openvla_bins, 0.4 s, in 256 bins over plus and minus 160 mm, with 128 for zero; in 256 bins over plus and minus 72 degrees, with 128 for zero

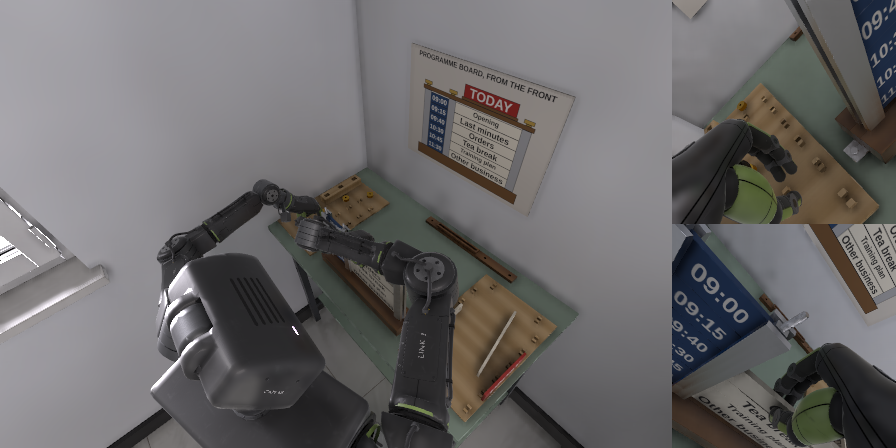R 76 102 971, 30 73 61, 77 -57 29, 2, tips 15 39 124, 24 56 125, 6 56 125, -10 43 56, -22 42 51. L -79 7 1197, 12 67 73, -90 39 -20, 16, tips 15 -31 124, 23 -62 126, 6 -62 126, -10 -40 66, -21 -39 59. Base. Camera 939, -12 -67 -73

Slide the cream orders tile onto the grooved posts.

129 129 129 128 128 128 0 128 128 128 128 128 128 128 128 128 128 128 128 128 128 128 128 128 128 128 128 128 45 128 128 128 128 128 128 128 128 128 128 128 128 128 128 128 128 128 128
